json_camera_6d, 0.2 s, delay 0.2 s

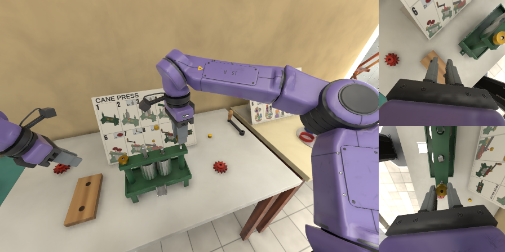R -31 34 479, 1 80 61, -48 -53 70, 27. L -360 103 456, 26 48 84, 83 33 -45, 22. Base. Camera 540, 0 -80 -60
{"right": {"position": [-0.031, 0.034, 0.479], "rotation": [-0.879, 0.296, -0.375, -0.478, -0.529, 0.701], "gripper": 0.027}, "left": {"position": [-0.360, 0.103, 0.456], "rotation": [0.498, -0.809, 0.312, 0.827, 0.335, -0.452], "gripper": 0.022}, "base": [0.000, 0.000, 0.000]}

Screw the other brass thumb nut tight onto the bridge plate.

{"right": {"position": [-0.031, 0.047, 0.488], "rotation": [-0.877, 0.297, -0.379, -0.481, -0.528, 0.700], "gripper": 0.000}, "left": {"position": [-0.359, 0.103, 0.456], "rotation": [0.498, -0.809, 0.312, 0.827, 0.335, -0.452], "gripper": 0.022}, "base": [0.000, 0.000, 0.000]}
